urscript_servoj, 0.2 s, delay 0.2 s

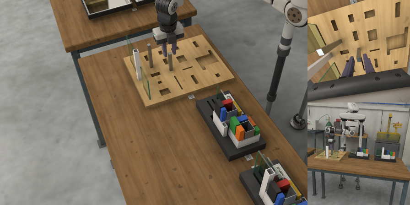R joints 78 97 -85 103 98 -93 -56, 690 -214 95, 0 0 -100, -99 13 0, 27. Torso joints 627. Base. Camera 1192 811 1071, -25 -62 -74, -89 45 -8
servoj([1.3538, 1.6905, -1.4872, 1.8029, 1.7047, -1.6202, -0.9830])
rq_move(193)
set_torso([0.627])
set_base([0.000, 0.000, 0.0000])

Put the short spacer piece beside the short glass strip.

servoj([1.3537, 1.6810, -1.4957, 1.8045, 1.6935, -1.6147, -0.9825])
rq_move(255)
